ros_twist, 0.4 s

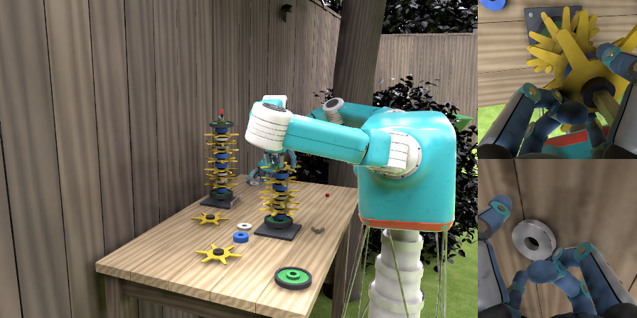R 624 -384 12, 33 0 -94, -65 72 -23, 32, tips 0 -63 123, -12 0 103, 0 -18 79, -61 0 123. L 387 128 218, -1 -20 -98, 68 -72 14, 25, tips 0 56 120, -11 0 103, 0 18 78, -50 0 125. Base. Camera 24 1330 543, 37 -90 -22, -92 -39 1

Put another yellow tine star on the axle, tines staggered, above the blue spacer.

right_twist: {linear: {x: -0.001, y: 0.000, z: -0.020}, angular: {x: 0.00, y: 0.00, z: 0.00}}
right_gripper: {position: 0.032}
right_thumb: {thumb_x: 0.000, thumb_y: 0.000, thumb_z: 0.000}
right_index: {index_x: 0.000, index_y: 0.000, index_z: 0.000}
right_middle: {middle_x: 0.000, middle_y: 0.000, middle_z: 0.000}
right_ring: {ring_x: 0.000, ring_y: 0.000, ring_z: 0.000}
left_twist: {linear: {x: 0.000, y: -0.001, z: -0.012}, angular: {x: 0.00, y: 0.00, z: 0.00}}
left_gripper: {position: 0.009}
left_thumb: {thumb_x: 0.000, thumb_y: 0.018, thumb_z: 0.001}
left_index: {index_x: 0.000, index_y: 0.000, index_z: 0.000}
left_middle: {middle_x: 0.000, middle_y: 0.000, middle_z: 0.000}
left_ring: {ring_x: -0.017, ring_y: 0.000, ring_z: -0.002}
cmd_vel: {linear: {x: 0.000, y: 0.000}, angular: {z: 0.000}}
